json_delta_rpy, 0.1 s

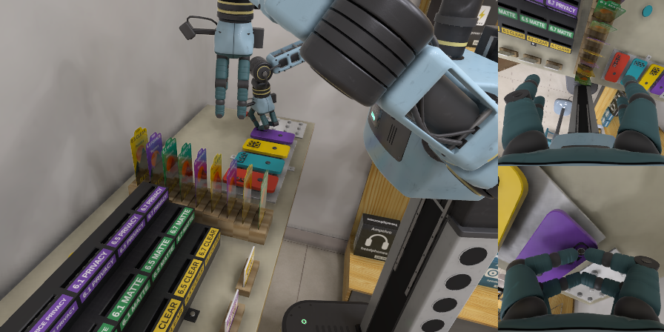R 321 -475 32, -14 -8 -99, 48 -88 0, 6, tips 19 -11 108, 19 12 108, -19 5 107, -19 -5 107. L 428 19 335, 0 0 -100, 0 -100 0, 112, tips 19 66 131, 19 -66 131, -19 -66 131, -19 66 131. Base. Camera 417 627 568, -4 -85 -53, -100 1 7

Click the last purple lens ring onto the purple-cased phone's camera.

{"right": {"grip": 0.00}}
